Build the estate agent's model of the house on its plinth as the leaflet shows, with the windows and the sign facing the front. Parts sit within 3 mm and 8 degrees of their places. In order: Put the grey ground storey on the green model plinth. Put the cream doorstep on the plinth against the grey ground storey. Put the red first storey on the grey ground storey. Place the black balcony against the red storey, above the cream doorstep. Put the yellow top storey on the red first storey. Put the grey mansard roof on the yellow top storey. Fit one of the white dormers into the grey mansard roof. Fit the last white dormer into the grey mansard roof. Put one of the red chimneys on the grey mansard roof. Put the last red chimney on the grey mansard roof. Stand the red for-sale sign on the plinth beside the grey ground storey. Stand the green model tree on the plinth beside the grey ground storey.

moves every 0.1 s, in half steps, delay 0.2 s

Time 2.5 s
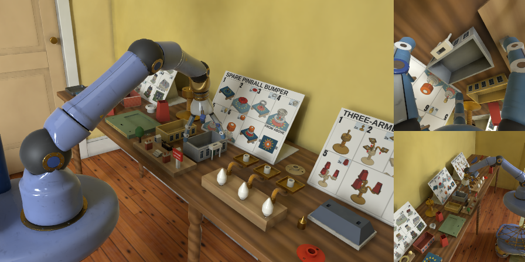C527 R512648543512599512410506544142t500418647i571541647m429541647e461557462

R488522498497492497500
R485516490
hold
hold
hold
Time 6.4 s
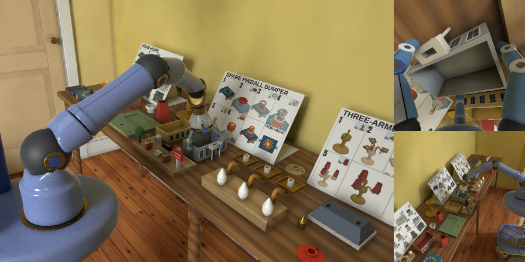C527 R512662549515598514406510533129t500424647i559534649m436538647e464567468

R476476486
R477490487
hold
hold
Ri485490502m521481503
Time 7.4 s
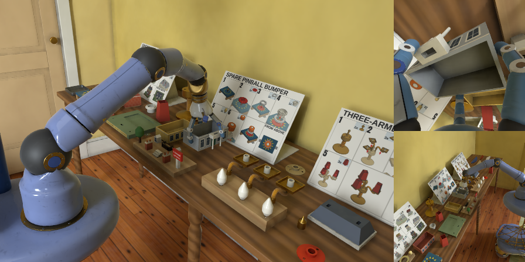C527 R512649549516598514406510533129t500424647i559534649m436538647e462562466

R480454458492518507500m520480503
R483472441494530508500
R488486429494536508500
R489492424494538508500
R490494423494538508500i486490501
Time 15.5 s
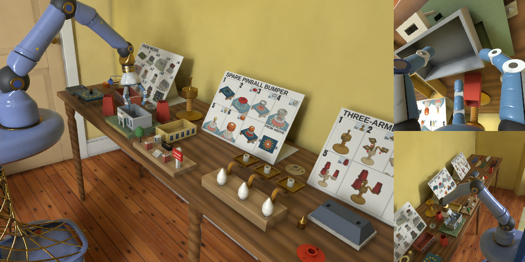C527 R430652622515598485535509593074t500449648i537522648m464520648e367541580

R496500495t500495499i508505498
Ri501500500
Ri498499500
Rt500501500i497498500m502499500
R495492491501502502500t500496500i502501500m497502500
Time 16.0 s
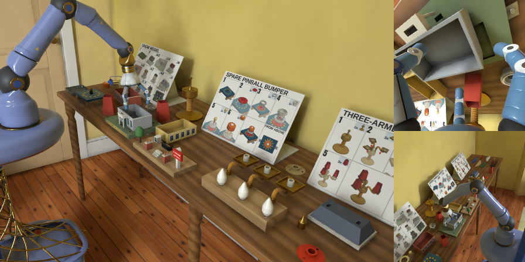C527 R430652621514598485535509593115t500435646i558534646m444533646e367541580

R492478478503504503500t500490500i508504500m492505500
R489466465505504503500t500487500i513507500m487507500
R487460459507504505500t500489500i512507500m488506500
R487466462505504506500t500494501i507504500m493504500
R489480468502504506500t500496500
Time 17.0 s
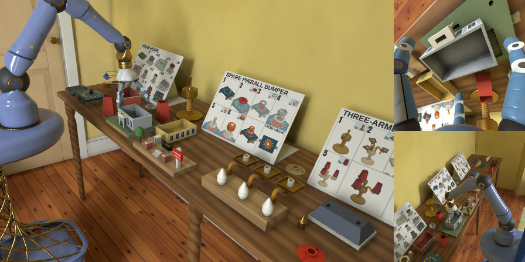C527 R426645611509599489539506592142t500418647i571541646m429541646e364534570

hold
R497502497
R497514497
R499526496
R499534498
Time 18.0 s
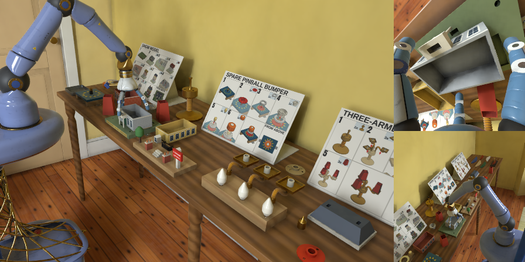C527 R427655611508599489539507592142t500418646i571541646m429541646e368538573

R497508497t500511500i490494500m499500500
Rt500500501i498499501m504497502
Rt500506503i493496503m514490504
Rt500511504i484491504m525484505
Rt500516503i480489502m526484504
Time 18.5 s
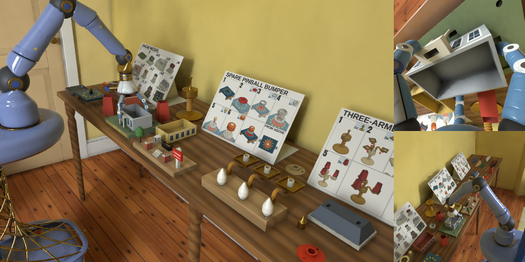C527 R427658611508599490539506592133t500425646i560535647m432540646e369539574

Rt500517503m524485504
R497502497
Rt500516503m524484504
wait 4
Ri482492502m523483504
R497500497
R497494497
R497486497
R497474497
R497470497
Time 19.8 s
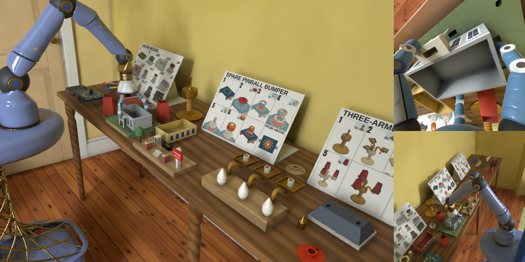C527 R427657611508599490539506592128t500425647i558533649m435539647e369539573

R499478498
Rm523482504
hold
hold
R497482503499498498500
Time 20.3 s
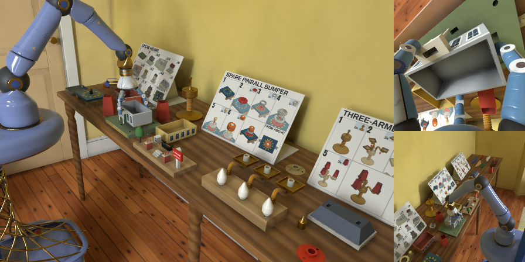C527 R427653611508599490539506592128t500425647i558533649m435539647e367537572

R499468511
R503470529500496500500
R508484542498494501500
R508502542498492501500
R504514530
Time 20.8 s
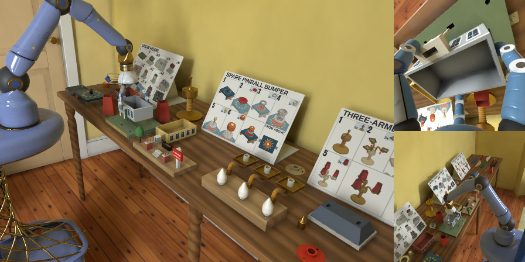C527 R428648615508599490537507593128t500425647i558533649m435538647e366536572

R500520513
R498520501500498497500
R497514497
Ri483492501m523481504
hold
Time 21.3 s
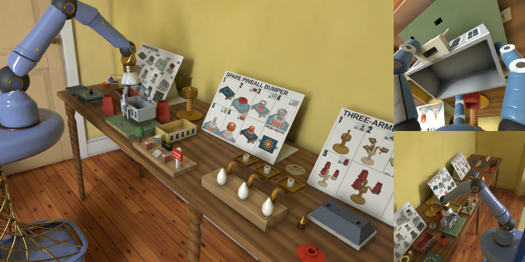C527 R429652621508599489533508594128t500425647i558533649m435538647e369541577

hold
R499506498
R499514498501500502500
R499518498
R497518497
R497514497502500499500
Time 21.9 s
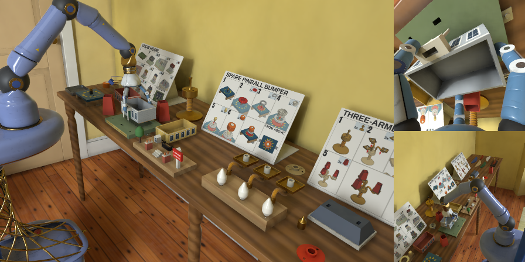C527 R429654621508599489533507594128t500425647i557533649m434538647e370542577

R499510498
hold
R497504497
R497506497
R497508497
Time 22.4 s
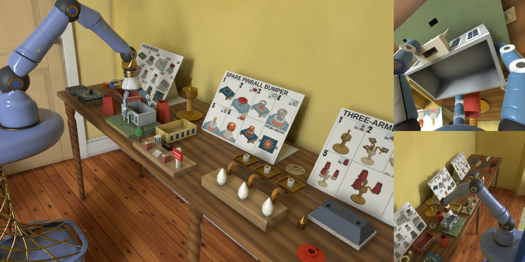C527 R429657621508599490533507594128t500425647i557533649m434538647e372543578

R497508497
R497508497
R497506497
R497502497
R497502497500500500500t499517503i485492501m524481504
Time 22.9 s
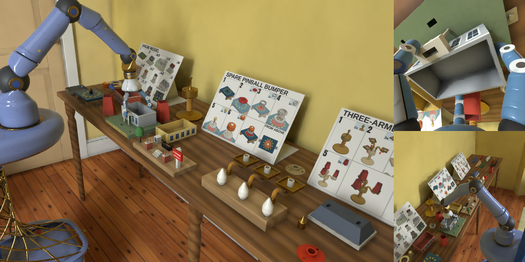C527 R429659621508599490533507594128t500425647i557533649m434538647e372544579

Rt499517503
Rt499512502i488494501m518486503
Rt500504501i496498501m506495502
Rt500499500i501500500m499500500
Rt500499500i501501500m499501500
Rt500499500i501501500m499500500
Rt500498501i502501501m499500501
Rt500495500i507504501m497501501
Ri509505500m497501501
Ri507504498
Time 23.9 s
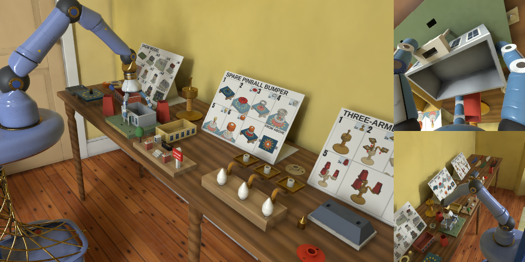C527 R429660621508599490533507594136t500421647i561535649m431540646e372544579

Ri504502498
R497496497
R497478497i502501499
R499456496t500503500i499500499m503498500
R505440481503504500500t500509500i494497500m508496500
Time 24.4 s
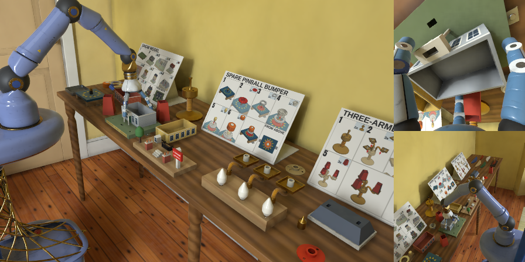C527 R429659621508599490533507594142t500418647i570540647m429541647e372544579

R514436460503508500500t500512500i490495500m510495500
R527450432503512500500t500510499i491494499m509495499
R538472410504516502500t500508499i491495499m508495499
R540488398504516502500t500506500i491494500m509495500
R541494395504516502500t500505500i490494500m510494500
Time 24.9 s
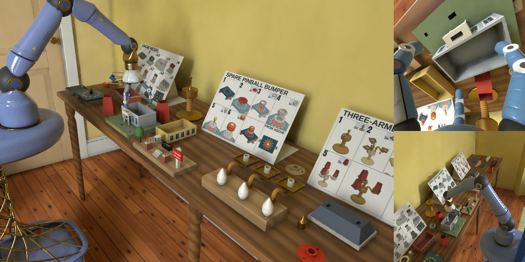C527 R434645611507599492539505592121t500431647i559534647m441535647e368537571

R541496395504516502500t500506500i489494500m510494500
R542502393504518502500t500507500i490494500m509494500
R542504393504518502500t500508500i490494500m510494500
R541504395504516502500t500508500i490494500m510494500
R541506395503516500500t500508500i490494500m510494500
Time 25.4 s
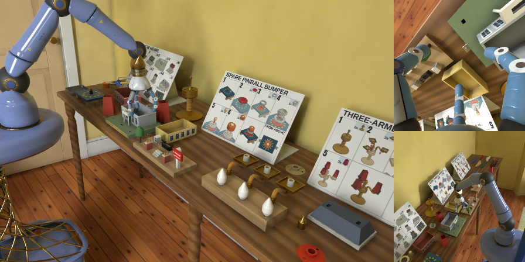C527 R446644584504600495553502585092t500441647i544526647m454526647e372536558

R541510395501516502500t500509500i490494500m511494500
R540514398503516503500t500509500i496498500m506497500
R539518399504516502500t500512500i495498500m505497500
R537522406503516500500t500512500i497498500m503498500
R531526415503514500500t500501500m503498499
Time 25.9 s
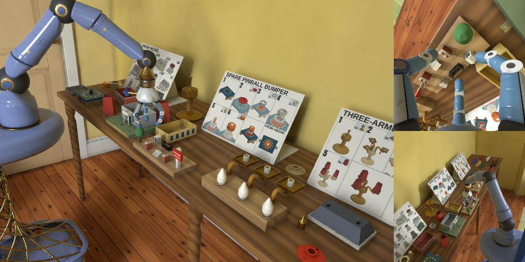C527 R457647557501600497565501576064t500455647i532519647m468519647e380540548

R526532430503512500500t500503499i492495498m508496498
R520538442503512500500t500504500i499500500m501500500
R511542460500510500500t500505499i497498499m503498499
R505542475500508500500t500501501i503502501m497501501
R500538487t500501500
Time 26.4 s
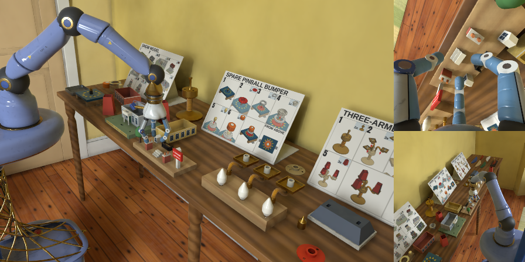C527 R465655538499600500574500567049t500464646i527515646m473516646e389548538

R498530494
R496516498m499501500
Rt500501500
hold
hold
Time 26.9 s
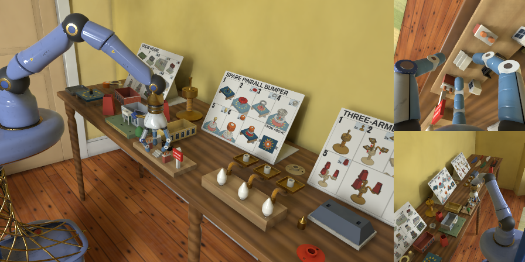C527 R466662536499600500576501565051t500466646i529517647m471516647e393553537

R497512497499500498500
R497522497499502498500
R499528498
R497526497t500502500i497498500m502499500
R497520497t500508500i495497500m504498500
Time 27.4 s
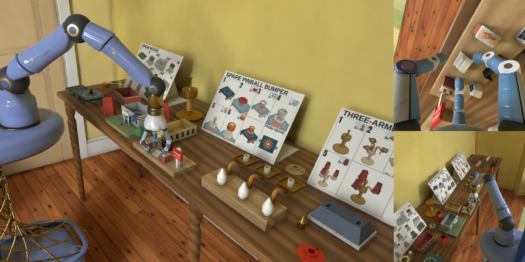C527 R466665536500600499576501565051t500466646i529517647m471517647e394554537

R496514498t500507500
R496508498i495497500m504498500
Rt500504500i495497500m504498500
R496502495500500500500m504498500
Rt500501500i497499499m502499499
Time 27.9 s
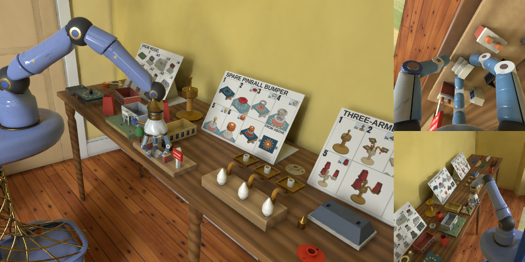C527 R466669536500600499576501565039t500474646i524513647m475514647e395556537

Rt500502499i494497497m505497498
R497500497m505497498
R497496497
R496490495
R496484495
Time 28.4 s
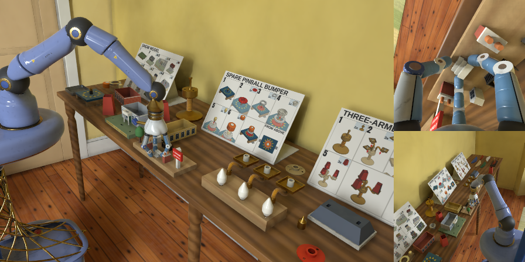C527 R466669536500600499576501565034t500477646i522512646m476513646e395556537

R496480498
R497476497
R497474497
R497482497
hold
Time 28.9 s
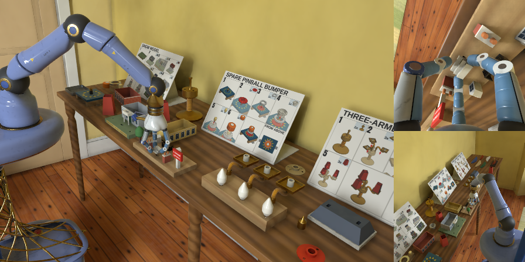C527 R466663536500600499576501565033t500478645i522511646m476512646e394554538

hold
hold
R496480498
R493458501
R482438512
R470432527502500499500
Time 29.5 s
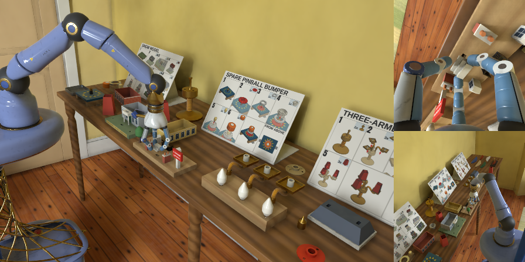C527 R466660536500600499576501565033t500478645i522511646m476512646e392552538

R454438545
R438452561
R430468570503500500500
R427482575
R427492575
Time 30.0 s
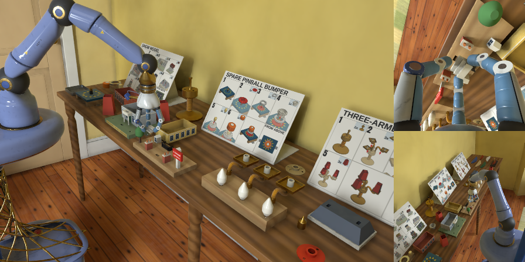C527 R457645546501600499576500565033t500478645i522511646m476512646e380540542

R425498576
R424504575503500500500
R426508573
R427512575
R430514575503500500500
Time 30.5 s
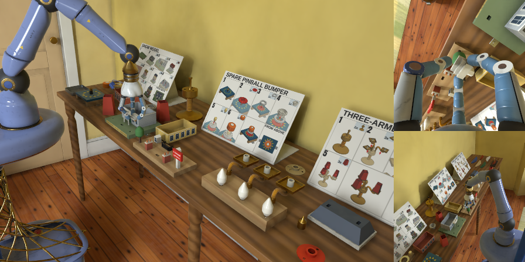C527 R438643567502600500576498565033t500478645i522511646m476512646e366531549

R431520574
R436526573
R445532568502498499500
R456538559
R468542547
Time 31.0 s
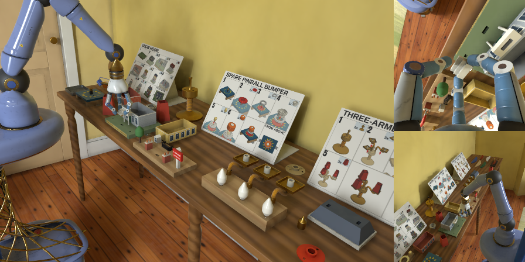C527 R420648587503600501576497565033t500478645i522511646m476512646e358528556

R481546536
R492546525
R501540517
R506532511
R508522506
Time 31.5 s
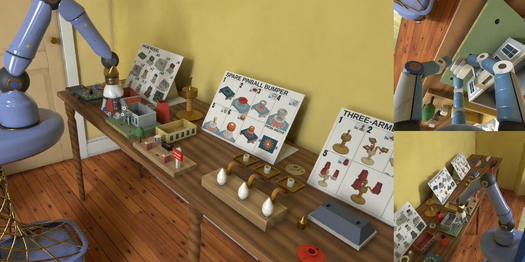C527 R413659600503600502576497565033t500478645i522511646m476512646e362532564

R505512503502500499500
hold
hold
hold
hold
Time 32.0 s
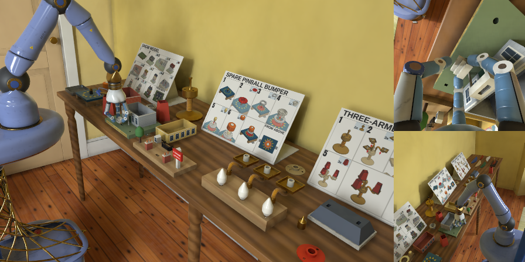C527 R414664602503600502576496565033t500478645i522511646m476512646e366535567

R503502500502500499500
R507506505
R507508505502500499500
R505506503
R501504502502500499500
R499504498
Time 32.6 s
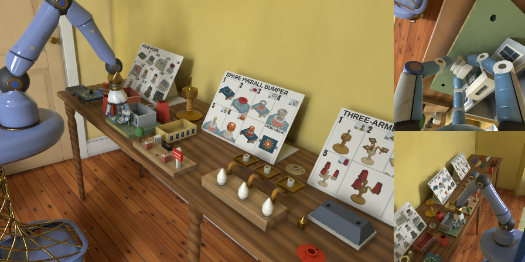C527 R416665604504600503576495565033t500478645i522511646m476512646e368536568

R497506497
R497510497
R497512497
R497512497
R497512497
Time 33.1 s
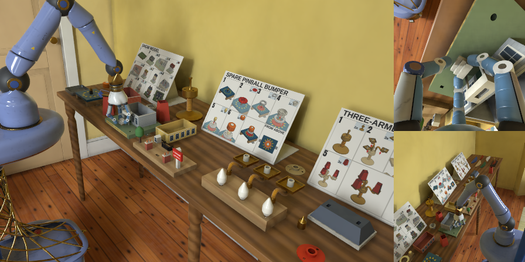C527 R416667604504600503576495565033t500478645i522511646m476512646e369537569

R499510498
R499506498
hold
hold
hold
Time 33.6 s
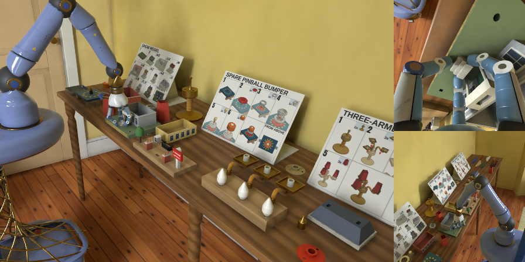C527 R417669604504600503576495565033t500478645i522511646m476512646e370538570

Rt500497500i499501499m502501499
Rt500491501i505505501m497504500
Rt500487501i509507501m494506500
Ri509507501m493505501
Ri506504500m495503500
Ri502501500m498501500
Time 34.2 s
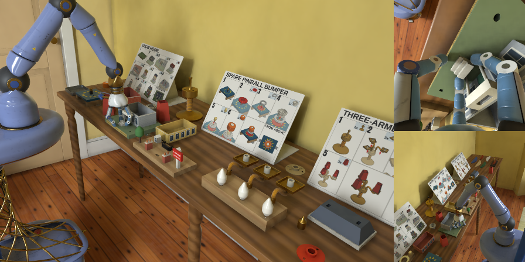C527 R416669604504600503576495565048t500467646i528516647m472516646e370538570

hold
R497496497
R495478497
R495458497t500497500i502502500m498501500
R493434495t500491500i507504500m493504500
R493420501500502500500t500486500i512507500m488507500
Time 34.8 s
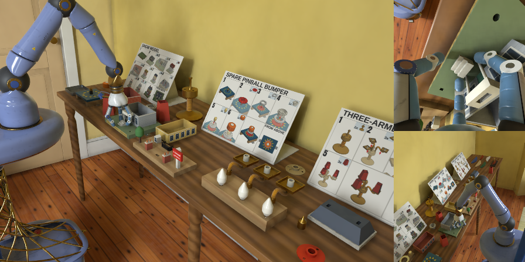C527 R416667604504600503576494565056t500464646i531518647m469518646e369537569

R491424528502510499500t500484500i515509500m485509500
R492440563504520499500t500483500i516509500m484509500
R492458589507524499500t500483500i516509500m484509500
R491472597507524499500t500481500i516509500m484509500
R492480602507524499500t500487500
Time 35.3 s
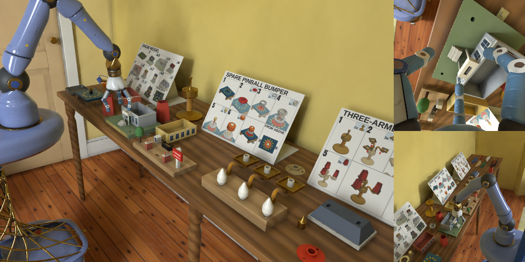C527 R415650610506600505580493559092t500445647i547527647m453527647e358530565

R494484603507524499500
R494488603507524499500t500498500
R492492602509524498500
R491494603510524500500t500501500
R491494603510522500500t500501500
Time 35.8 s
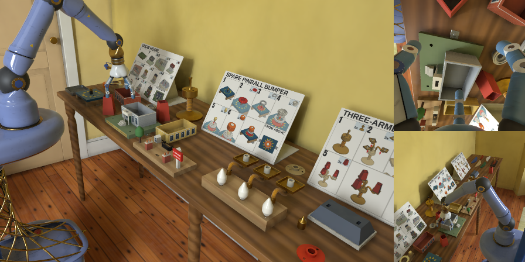C527 R414644638507599509592490539128t500427647i562536647m438536647e357534577

R491496600507522499500
R490500596507522499500
R490508586507522499500
R490516573506520501500
R490528557506516501500
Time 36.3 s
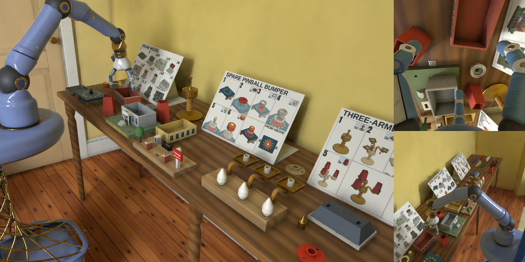C527 R412642666508599513598489518128t500427647i562536647m438536647e358544592

R490538542506514501500
R494542521
R495544504503504500500
R495540494
R493534488
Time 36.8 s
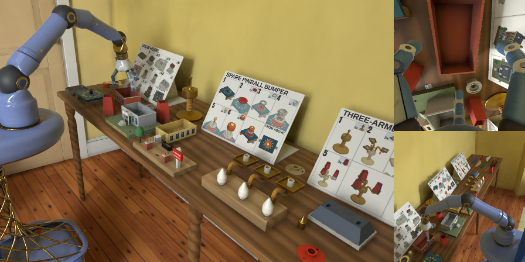C527 R410649681509598516599490503128t500427647i562536647m438536647e358554602

R491524486
hold
hold
hold
R489524483497498500500
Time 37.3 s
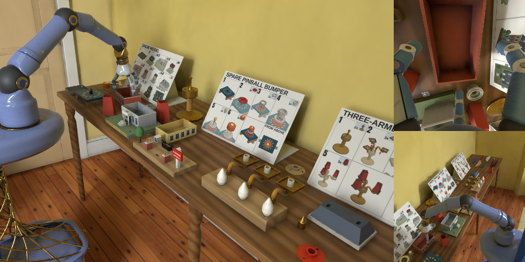C527 R411654682510598518599490502128t500427647i562536647m438536647e359556603

R489538483498498501500
R490544485498498501500
R491546486
R490542488
R490538488t500503500i499499500m502499500
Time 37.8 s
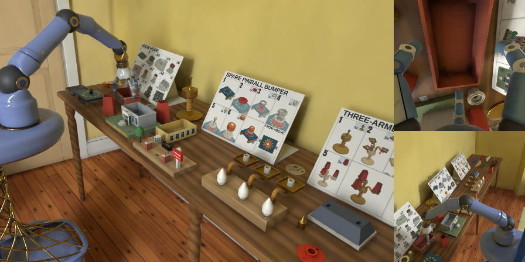C527 R411660682510598518599489504128t500427647i562536647m438536647e360558604

R490532485t500508500i494496500m507496500
R491526486t500512500i491495500m510495500
Ri491495500m510495500
Rt500506500i497498500m503498500
R490510485t500497500i497498500m503498500
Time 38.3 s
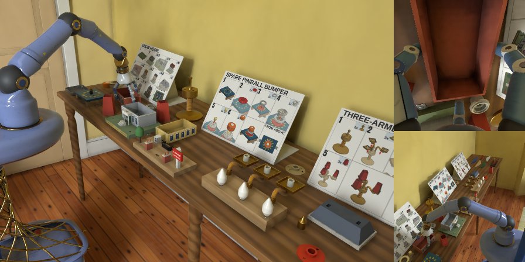C527 R411666682510598518599489504112t500436647i556532647m445532647e361561606

Rt500504501i488493501m511493501
Rt500511501i480488500m520488500
Rt500515501i480488500m520489500
Rt500516501i483488500m517490499
Ri484488500m515491499
Ri485487500
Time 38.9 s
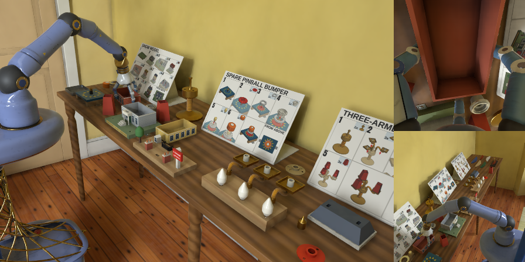C527 R411666682510598518599490504105t500435647i551531647m450529647e361561606

Rm514490500
hold
R490508488
R490500488i485486500
R491490489m514489499
R493480488
R490474485i485486499m512491499
R490468485
R490468485
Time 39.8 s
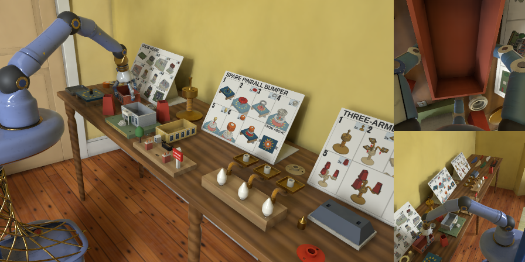C527 R411662682510598519599489504104t500435647i553529647m451527648e361560605

R490486485i485485499
hold
hold
hold
Ri486484499m511491499
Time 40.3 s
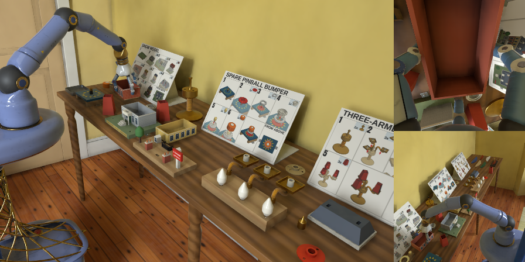C527 R411655682510598519599489504104t500435647i553528647m451526647e359556603

R490498485
R490478485
R490456482
R491438479m509491500
R500436462497498503500
R514450432
